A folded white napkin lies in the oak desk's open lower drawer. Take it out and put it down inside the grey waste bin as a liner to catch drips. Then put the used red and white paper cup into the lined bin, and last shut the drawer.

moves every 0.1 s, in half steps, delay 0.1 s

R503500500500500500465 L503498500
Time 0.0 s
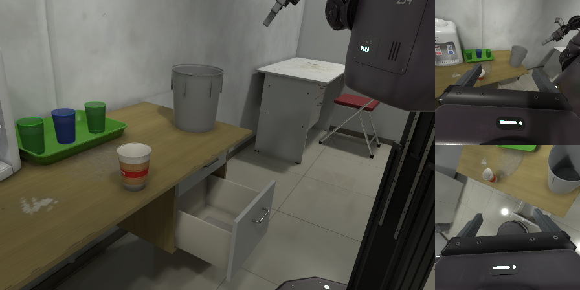C523 R541509529449580467496536593110e570423484 L540487392452525584585487552110e619525308

R502506503
R502516509503504500500e498500501
R501534519507508500500e488502504
R502552530510512497500e468508514
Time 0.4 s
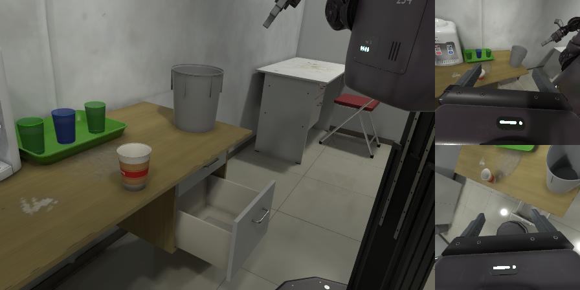C523 R541513531448580471499534594085e568423485 L540487392452525584585487552110e619524308

R505570544514516495500e452516525
R509582556518520494500e446520537
R515586564518522491500e448522548
R518586569517524490500e444532556 L502500503
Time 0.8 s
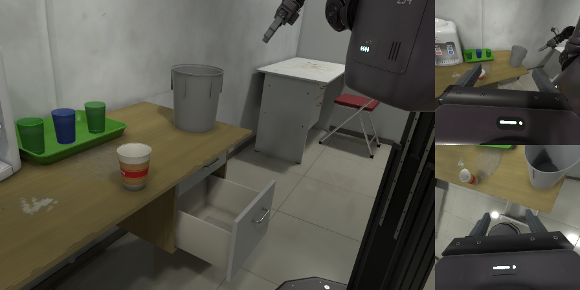C523 R541528540449585485512524596075e560426490 L540487392452525584585487552110e619524308

R522584568517524490500e441540561
R526584565517524490500e435552563
R525586554516520491500e449552565
R523592538512516493500
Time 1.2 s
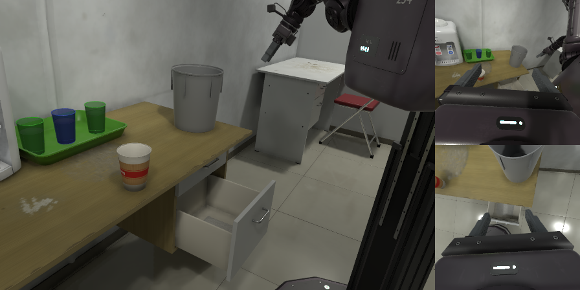C523 R546547554455589505530510595075e547435504 L540487392452525584585487552110e619525308

R517596513512508499500
R508596487512500503500
R502590469509494506500
R498582460506492508500
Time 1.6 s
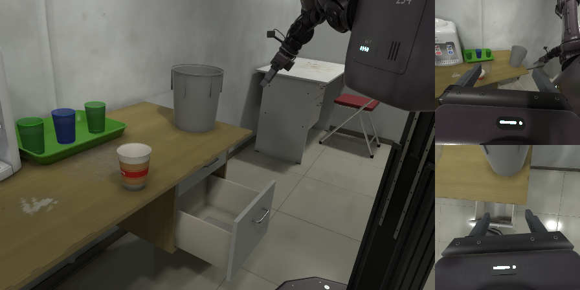C523 R549571555455588514533501595075e545448526 L540487393452525584585487552110e619525308

R494562462506492508500
R495540474504494505500
R499522481
R499510488501498502500
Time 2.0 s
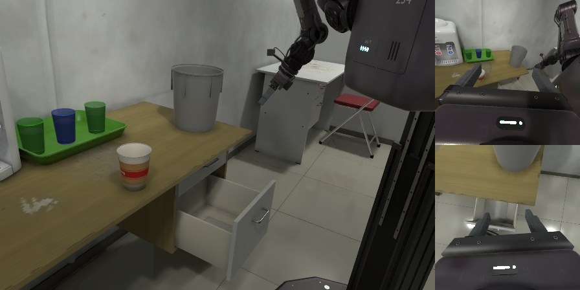C523 R547582548451586514528500596075e548456537 L540487393452525584585487552110e619525308

R500506493
R501506494
hold
hold
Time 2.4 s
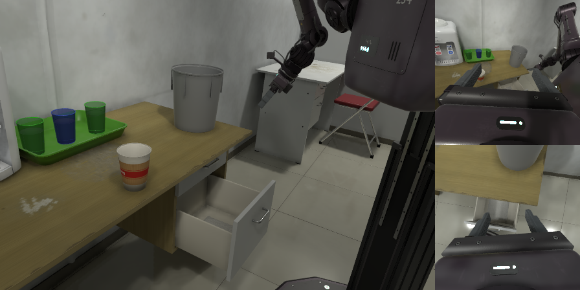C523 R547583547450586515528500596075e548458538 L539487392452525584585487552110e619525308

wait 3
R504500499
R504498499
R504498499
hold
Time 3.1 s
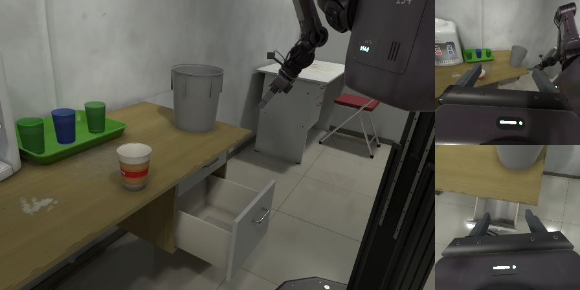C523 R547583547450586515528500596075e548458538 L540487393452525584585487552110e619525308

hold
hold
R503502500 L503500500
R503506500e505508504 L504506499e500506500
R502514499e504514502 L504516499e500516500
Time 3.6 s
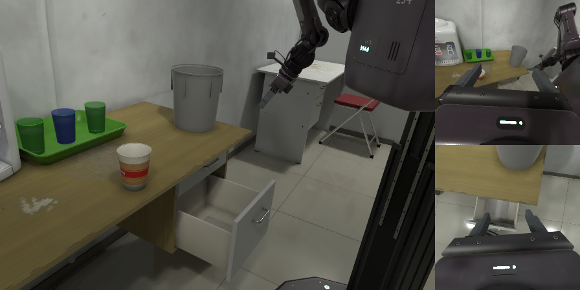C523 R548584547450586515528500596075e549459539 L539487393452525584585487552110e619525309

R502522499e502524499 L503522500e499524498
R500528500e500532497 L502528499e499528498
R500536500e501538502 L502536499e502536499
R503542500e503544508 L502544499e502542503
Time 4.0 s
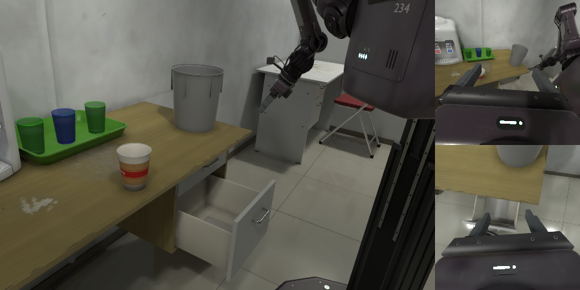C523 R547589547450585515528500596075e549463539 L540492393452525584585487552110e619530309

R503540500e503542508 L504542499e502542503
R503534500e502536503 L504534499e500536500
R502530499e502534499 L503530500e500530497
R502532499e500534500 L502532499e500530497
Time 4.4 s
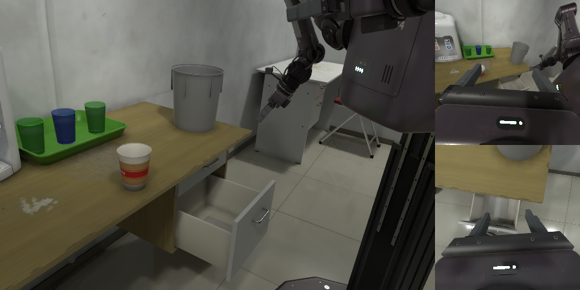C523 R547599547450585515528500596075e550474540 L540502393452525584585487552110e620541309

R502532499e500534500 L503534498e502532499
R503532500e500534500 L504532499e502532499
R503532500e500534500 L503532500e499532498
R503528500e500532497 L503530500e498530497
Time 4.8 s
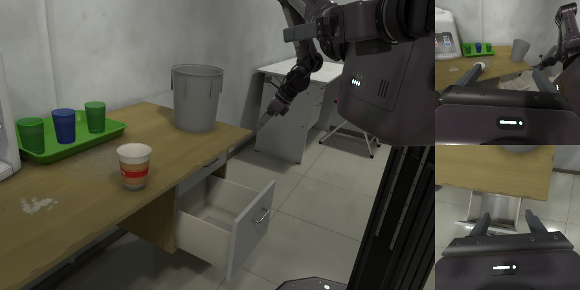C523 R547605547450586515528500596075e550479541 L540509392452525584585487552110e620546309

R502530499e500534497 L503532500e499532498
R502532499e500536500 L502534499e500534497
R502534499e500538500 L502534499e500534500
R501532502e500534500 L504532499e499532498
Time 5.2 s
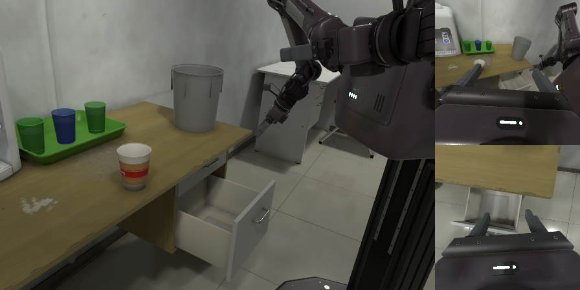C523 R547613547450585515528500596075e550487540 L540516393452525584585487552110e620554309

R501534502e502536499 L504532499e502534499
R502534499e500538500 L503534500e500534497
R502536499e501538502 L502536499e500536500
R502532499e500534500 L502534499e500534500
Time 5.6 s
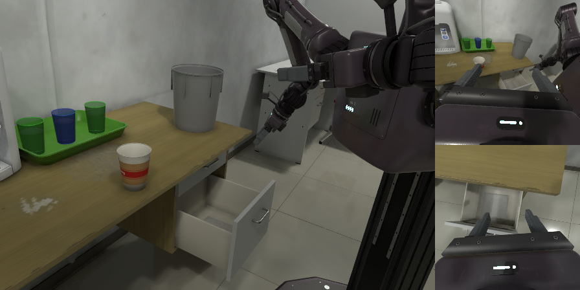C523 R547622547450586515528500596075e550497541 L540525393452525584585487552110e620564309

R502528499e500532497 L503530500e500530497
R502532499e502534499 L503532500e500532497
R503536500e501538502 L503536498e500536500
R501532502e499536498 L502532499e499534498
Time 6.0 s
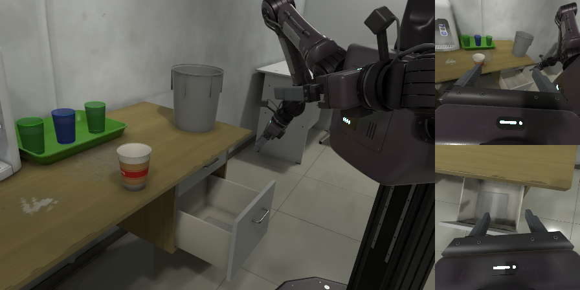C523 R547628547450586515528500596075e550502540 L540532393452525584585487552110e620569309

R500530500e499534498 L503532500e499532498
R502534499e501536502 L503534500e502534499
R503534500e501538502 L503534500e502534499
R503530500e500534497 L503530500e500532497
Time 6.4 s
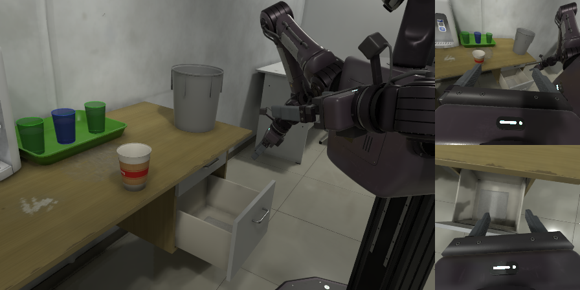C523 R547637547450586515528500596075e549512541 L540540393452525584585487552110e620579309

R502532499e502536499 L502534499e499534498
R502534499e500536500 L503534498e500534500
R500534500e501536502 L502534499e500536500
R500532500e500534500 L503532500e500532500
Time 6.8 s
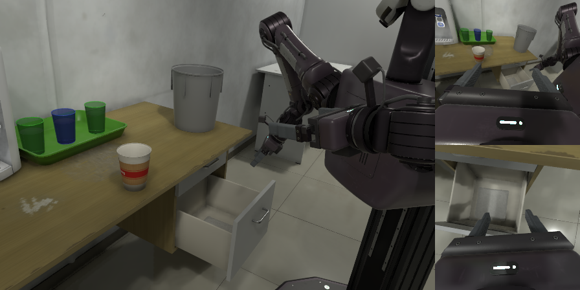C523 R548645547450586515528500596075e550520540 L540548392452525584585487552110e620587309

R502530499e502532499 L503530500e500530497
R503532500e502536499 L503532500e500532497
R503534500e499538498 L502536499e499536498
R502534499e499538498 L502536499e500536500
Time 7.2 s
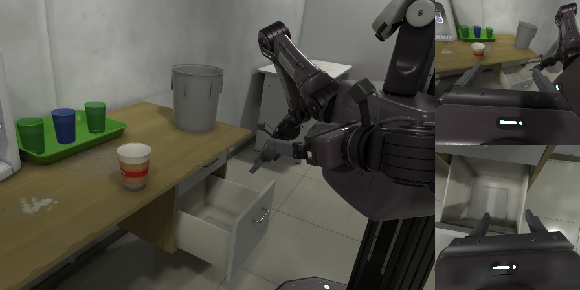C523 R548652547450585515528500596075e549527540 L540556393452525584585487552110e620594309

R500532500e500536500 L502534499e502534499
R500530500e502534499 L504530499e500532497
R502530499e500532497 L504528499e498530497
R502524499e498528491 L503524500e498524494
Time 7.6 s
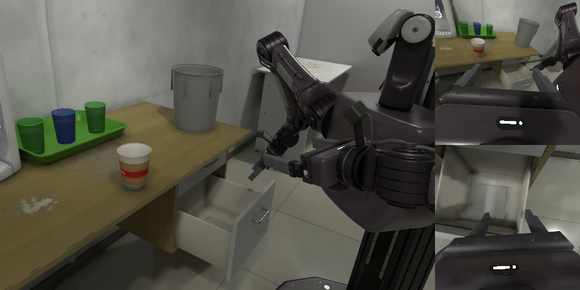C523 R547659547450585515528500596075e549533540 L540562392452525584585487552110e620600309

R501516502e497520492 L502516499e499516496
Re498510497 L502508499e499510498
R502502499 Le500504500
hold
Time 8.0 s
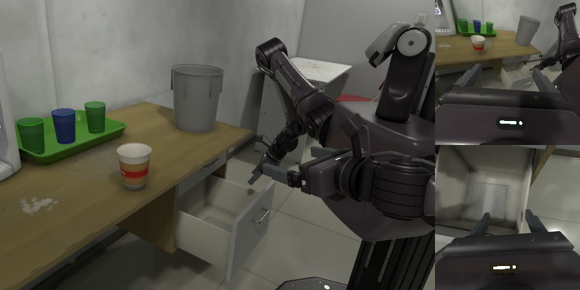C523 R547663547450586515528500596075e549537539 L540566392452525584585487552110e619604308

hold
hold
R494510502500498503500
R482524503501496504500
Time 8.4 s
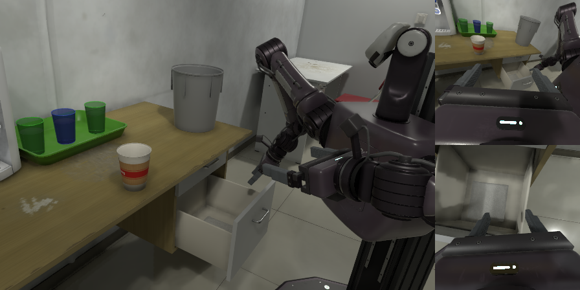C523 R547664547450585514527500596075e549538540 L540566392452525584585487552110e619604308

R467542502502494506500
R453554497502492506500
R444562491502490506500
R441564487502488506500
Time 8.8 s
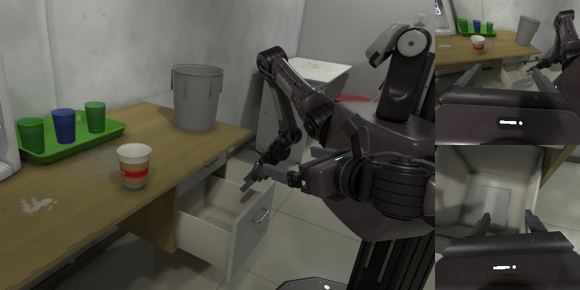C523 R537675547445583512521500598075e552547547 L540566392452525584585487552110e619604308

R441564481501488504500
R443560477500488503500
R447558475500488500500
R452556471499488498500
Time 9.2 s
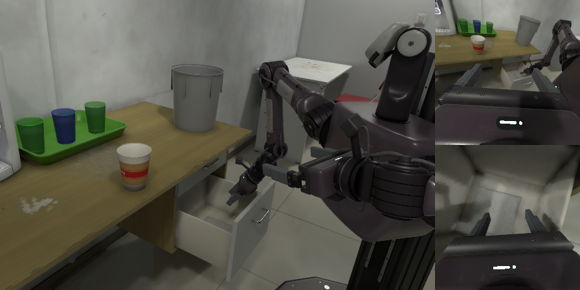C523 R524690542442581507512500599075e557559553 L540566392452525584585487552110e619604308

R455556469500488497500
R460556470500488497500
R466556470499490496500
R470556470498490494500
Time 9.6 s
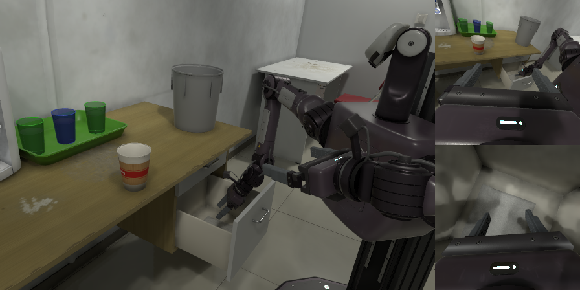C523 R515701536444582502504500600075e561569557 L540566392452525584585487552110e619604308

R478558469500492493500
R484558472500494493500
R492550479501494494500
R497540485501496494500
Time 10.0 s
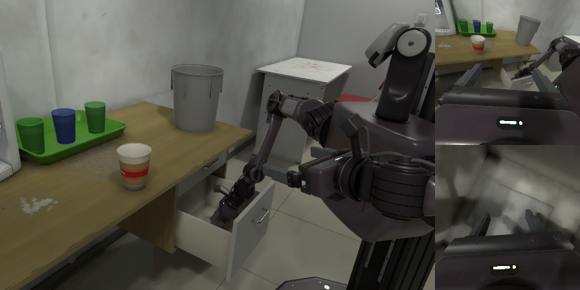C523 R510714530448585499498500600075e568585559 L540566392452525584585487552110e619604308

R501526492
R502512496
hold
hold
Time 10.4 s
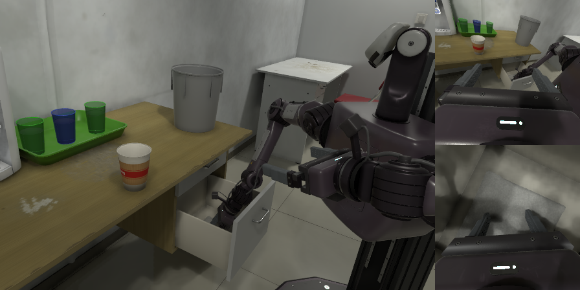C523 R510719528450586499497500600075e571593558 L540566392452525584585487552110e619604308

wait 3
R500498500
hold
hold
R500504500
R500512500
R500514500
R502508499
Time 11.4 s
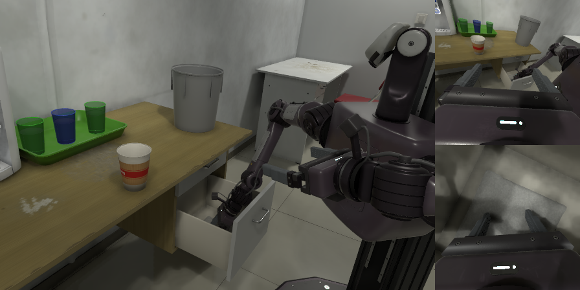C523 R510721528450586499497500600075e572595558 L540566392452525584585487552110e619604308

R503508500
R503506500
hold
hold
hold
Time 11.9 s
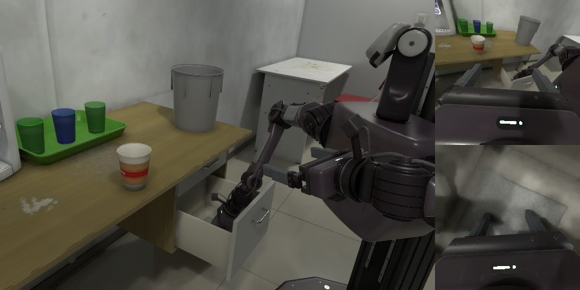C523 R510721528449586499497500600075e572596558 L540566392452525584585487552110e619604308

R503504500
hold
hold
R503506500499500498490
R502506499499500498490
R502504499502500499490
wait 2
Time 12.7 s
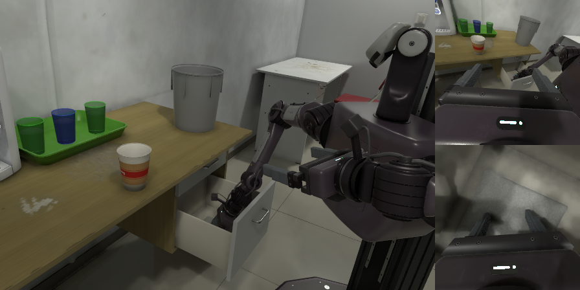C523 R509721528450586499497500600075e572595558 L540566392452525584585487552110e619604308

R504504502500500500490
R504506502500500500490
R503506500500500500490
R503504500500500497490
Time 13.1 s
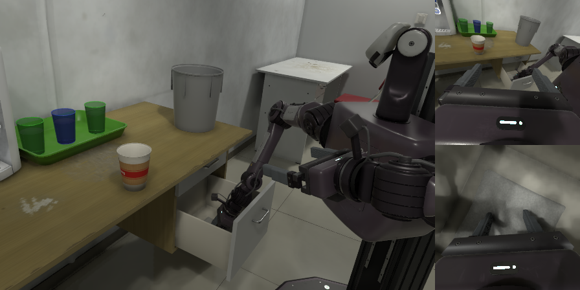C523 R509721528449586498497500600065e572596558 L540566392452525584585487552110e619604308

hold
R503506500500500500490
R504506502500500500490
R504506502500500500490
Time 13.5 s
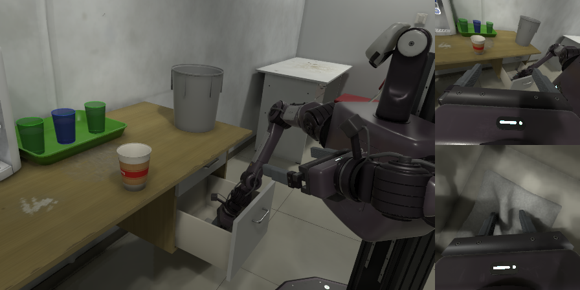C523 R509721528449586498497500600046e572596558 L540566392452525584585487552110e619604308

hold
R504506502500500497500
hold
hold
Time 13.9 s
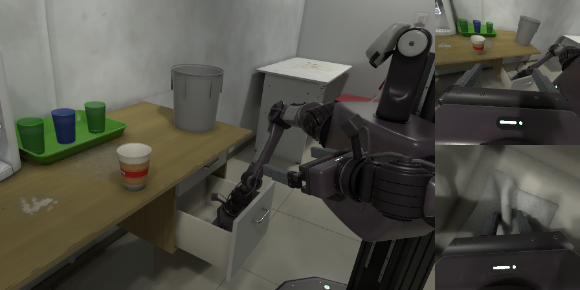C523 R509721528450586498497500600037e572596558 L540566392452525584585487552110e619604308

hold
R504506502500500500490
R504506502500500500490
R506506501502500499490
